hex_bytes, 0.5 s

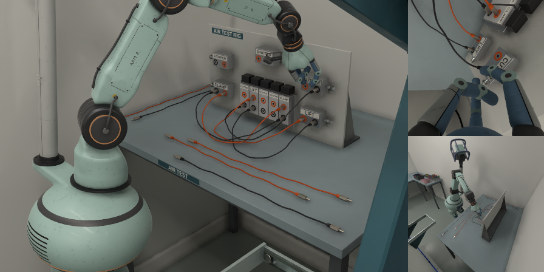R 294 543 1501, 32 90 30, 65 -44 62, 26, tips 0 29 102, 14 9 146, -15 9 146. Base. Camera 778, -2 43 90, 100 4 0

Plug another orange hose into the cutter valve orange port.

B1456F5628B29165B3D17800800800800800800800800800800800800
